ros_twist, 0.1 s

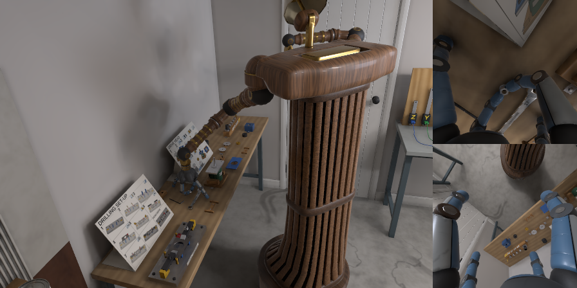R 497 -232 531, 0 0 -100, 71 71 0, 195, tips 0 -110 179, 109 0 179, 0 109 179, -109 0 179. L 424 575 3, 0 0 -100, 52 -86 0, 16, tips 0 17 163, 134 0 166, 0 -18 163, -135 0 166. Base. Camera -1193 1048 1195, 82 -35 -46, -43 -90 -8

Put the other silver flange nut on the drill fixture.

right_twist: {linear: {x: 0.000, y: 0.000, z: 0.000}, angular: {x: 0.00, y: 0.00, z: 0.00}}
right_gripper: {position: 0.195}
right_thumb: {thumb_x: 0.000, thumb_y: 0.000, thumb_z: 0.000}
right_index: {index_x: 0.000, index_y: 0.000, index_z: 0.000}
right_middle: {middle_x: 0.000, middle_y: 0.000, middle_z: 0.000}
right_ring: {ring_x: 0.000, ring_y: 0.000, ring_z: 0.000}
left_twist: {linear: {x: -0.011, y: 0.005, z: 0.079}, angular: {x: 0.00, y: 0.00, z: 0.00}}
left_gripper: {position: 0.001}
left_thumb: {thumb_x: 0.000, thumb_y: 0.000, thumb_z: 0.000}
left_index: {index_x: 0.000, index_y: 0.000, index_z: 0.000}
left_middle: {middle_x: 0.000, middle_y: 0.000, middle_z: 0.000}
left_ring: {ring_x: 0.030, ring_y: 0.000, ring_z: 0.016}
cmd_vel: {linear: {x: 0.000, y: 0.000}, angular: {z: 0.00}}
